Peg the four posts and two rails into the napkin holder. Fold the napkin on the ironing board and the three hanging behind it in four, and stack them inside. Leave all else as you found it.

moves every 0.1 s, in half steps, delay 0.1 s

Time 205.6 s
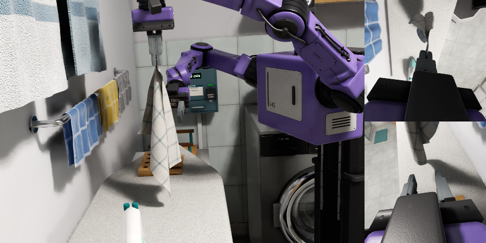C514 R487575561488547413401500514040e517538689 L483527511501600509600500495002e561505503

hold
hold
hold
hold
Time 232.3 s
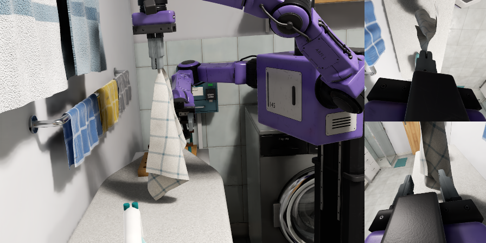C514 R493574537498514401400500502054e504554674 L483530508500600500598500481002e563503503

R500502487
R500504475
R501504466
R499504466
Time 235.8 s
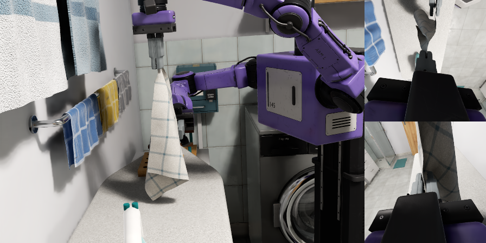C514 R492576522498514401400500502006e499563660 L484530508500600500598500481002e563503503

hold
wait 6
R503500510513500500500 L505506498503498499500
R505498521523500500500 L508510494
R507496528532502499500 L511514493504496499500
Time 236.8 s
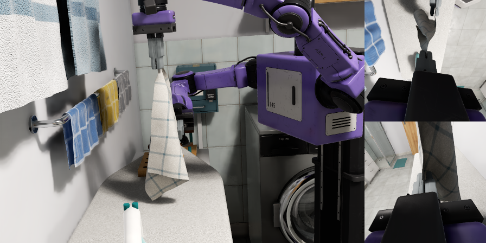C514 R492576522498516401400500502006e498561660 L484530508500600500598500481002e563502503

R507498530535502497500 L511512491
R504498531536502500500 L511512491504496499500
R501496532536504500500 L511512493
R506498532536502500500 L509514493503496499500
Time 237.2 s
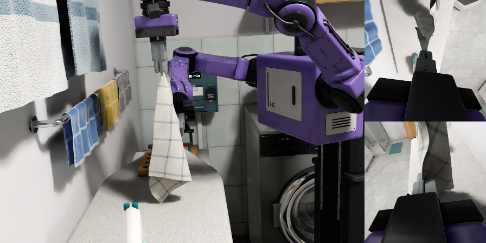C514 R492575528497536407400501503006e500537661 L485532507501600503599500483002e565502500

R508496532537502498500 L509514493503496499500
R508496532537502498500 L509514493504496499500
R508494532537502498500 L511514493
R509488529535500497500 L513514492504496501500
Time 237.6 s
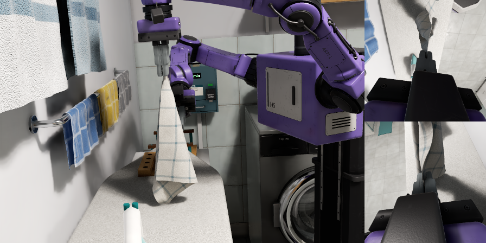C514 R493574534496556417400500505006e503529662 L487534505501600505599499486002e568501497

R512480527535500497500 L514514490502496501500
R511476529534500499500 L514516490503496499500
R513474530534500499500 L514518490503496499500
R513474530535500497500 L512518489503496499500
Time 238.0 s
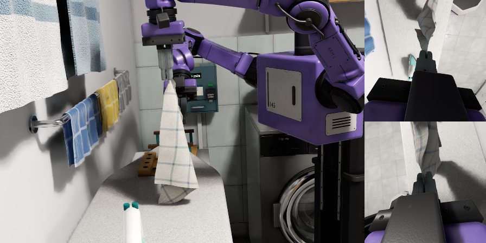C514 R495571539497571429400500505006e506522660 L489536504501600506599500487002e571501494

R511474529535500497500 L512518489502496501500
R513474530535500497500 L514518490503496499500
R513472530534500499500 L514518490504496499500
R512470525532500499500 L515516493503496499500
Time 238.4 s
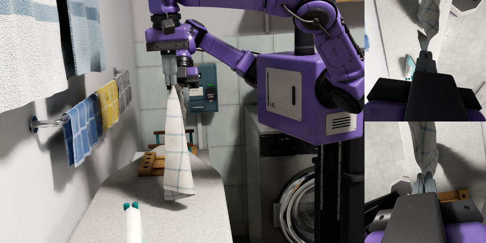C514 R497565545498586449400500505006e509514657 L492539502501600508599500490002e574500491

R512468521530500498500 L517514493502496501500
R511468517528500499500e516470465 L517512495
R511468517528500499500 L517512495502496501500
R511468517526500498500 L516514497
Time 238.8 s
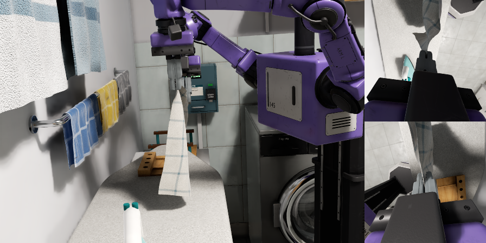C514 R499559549498594466400500506006e513508651 L494542500501600509600500492002e577500488

R511466517526500498500 L518514498503496499500
R511466517528500499500 L518514496
R512468515526500498500 L517512495
R507480511518500498500 L512508496500498500500
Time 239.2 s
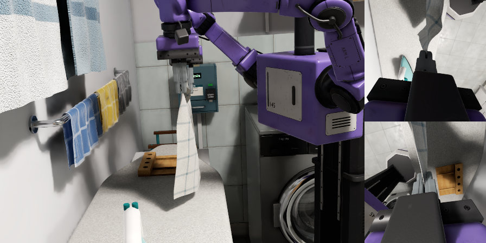C514 R501553553499598483400500505006e517502645 L497544500501599511600500494002e580500485

R502492505509500499500
hold
R499502502 L499502504
hold
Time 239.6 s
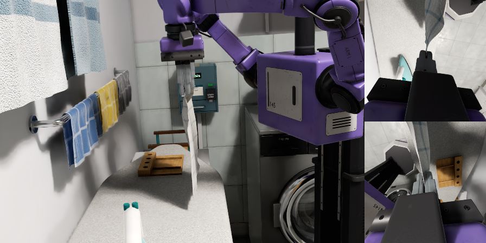C514 R502550554500600491400500505006e519500641 L499545499501599511600500495002e582500485

hold
hold
L501502498
R500504500
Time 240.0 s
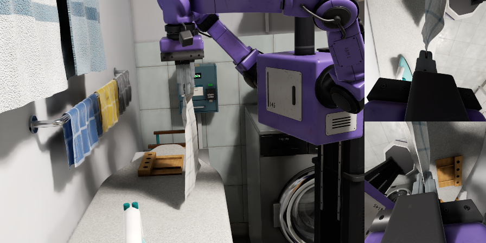C514 R502550554500600491400500505006e519500641 L499545499501599511600500495002e582500485

hold
hold
R502502501
hold
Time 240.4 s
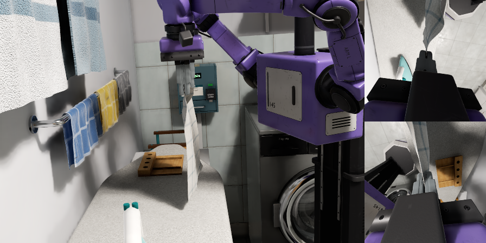C514 R502550554500600491400500505006e519500641 L499545499501599511600500495002e582500485

hold
hold
hold
hold
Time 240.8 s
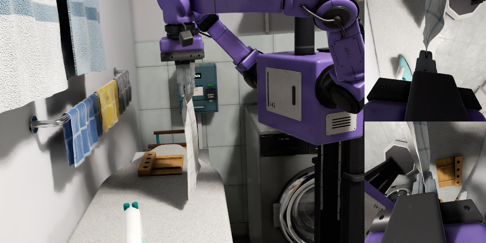C514 R503550554500600491400500505006e519500641 L499545499501599511600500495002e582500484

hold
hold
hold
R513506500502500501500 L513504498497500501500
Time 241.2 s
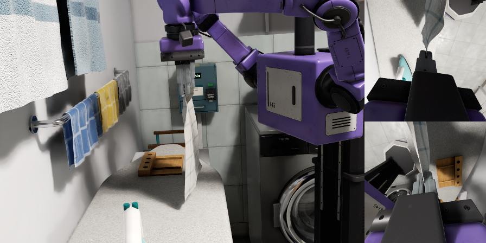C514 R503550554500600491400500505006e519500641 L499545499501599511600500495002e582500484

R523510500504500499500 L525508496496500501500
R534512499506500500500 L534510493493500502500
R536510500 L537512492492500499500
R532510499e503496497 L530512493
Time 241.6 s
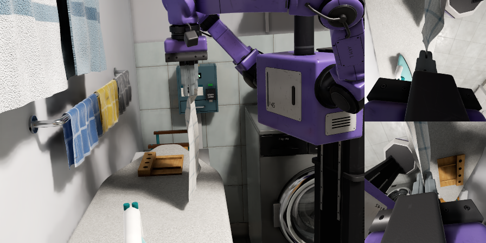C514 R506551554500600493400500506006e520499640 L502546499500600508600500495002e585499483

R523512500 L524514498
R519514500 L519512500
R517514500 L517512500
L513508500
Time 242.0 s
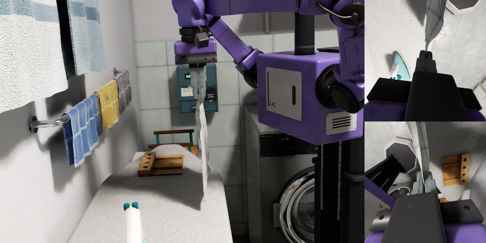C514 R511553554500600494400500505006e521499640 L507548498501600506600500495002e590498481

hold
R502502501
R497504501 L497504501
R489512502 L489512500
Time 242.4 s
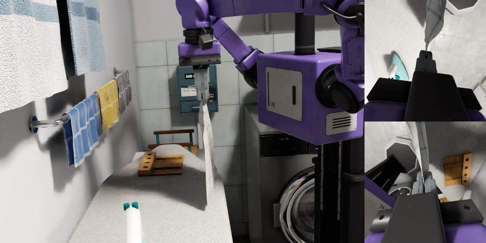C514 R513554553500600494400500505006e521498640 L509548498501600506600500495002e591498481

R480520502 L481522500
R474528502 L472528501
R468530501 L468530501
R465530503 L467530503
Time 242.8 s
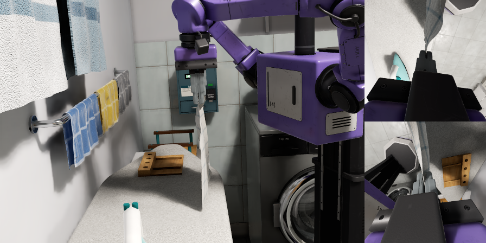C514 R510556554500600494400500505006e520500640 L507550498501600506600500495002e588499481

R465530503 L467530503
R465534503 L465532503e466516501
R463538502 L463536502
R461540501502500501500 L461542501
